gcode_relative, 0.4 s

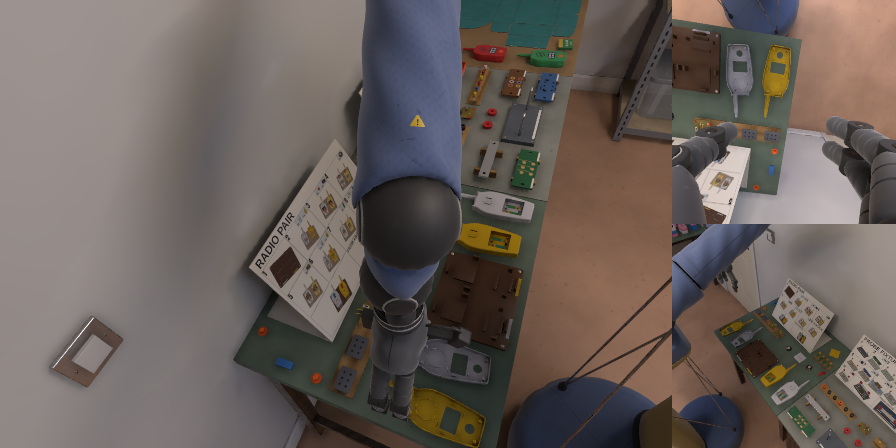R 591 145 331, 0 0 -100, 10 99 0, 97, tips 0 -63 177, 15 56 178, -15 56 178. Base. Camera 541 371 979, 26 -57 -78, -96 -24 -15

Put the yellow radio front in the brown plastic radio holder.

G91 G1 X-39.8 Y-4.5 Z-101.2 A-0.1 B0.1 C-3.1 S90.9
M100 (thumb) 0.0 1.1 0.0
M100 (index) 0.0 -2.4 0.0
M100 (middle) 0.0 -2.4 0.0
